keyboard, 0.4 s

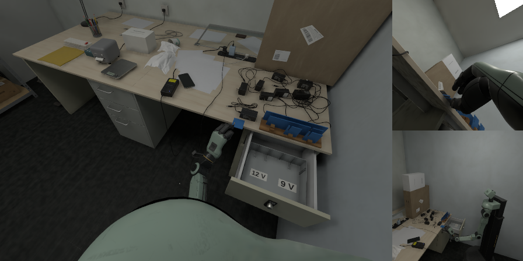R 171 679 536, 72 15 68, 2 -98 20, 21, tips 19 36 149, 31 76 150, 8 76 150, -13 49 80. Base. Head -18 52. Camera 858, 0 79 62, 100 0 0

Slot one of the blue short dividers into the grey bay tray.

> d4 f3 w3 i9 e9 l2
